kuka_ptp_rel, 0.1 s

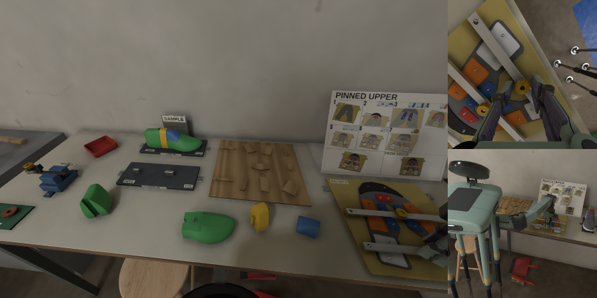R joints 120 106 -87 92 -74 92 106, 391 -511 47, -1 0 -100, -74 67 0, 35. Torso joints 569. Base. Camera 242 -4 489, 77 -3 -63, -4 -100 0

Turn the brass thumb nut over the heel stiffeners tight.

PTP_REL {A1 -0.12, A2 -0.96, A3 0.93, A4 -0.03, A5 -0.95, A6 0.96, A7 -11.79}
